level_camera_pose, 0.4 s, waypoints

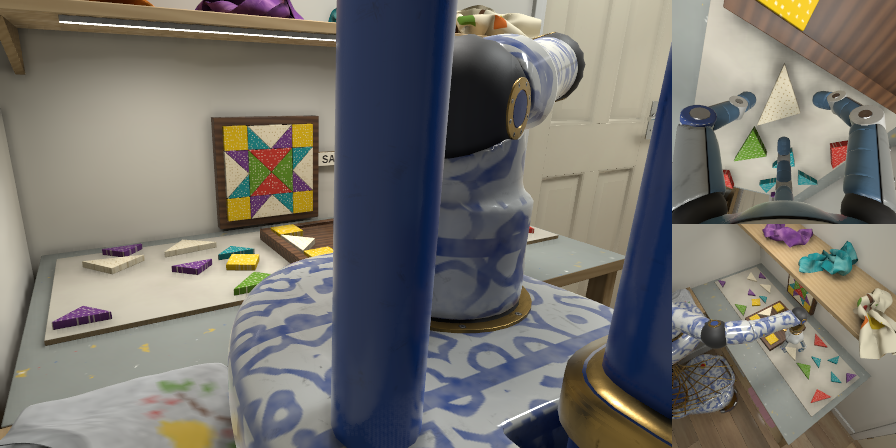R 194 275 975, 0 100 0, -47 0 88, 72, tips 0 -44 147, 39 22 147, -38 22 147. Base. Camera 339, 0 29 96, 100 -2 0
R549569494500600500453500588072t500500500i500500500m500500500 B500500500

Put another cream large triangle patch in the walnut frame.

R550570495500600500447499585072i501500500m499501500
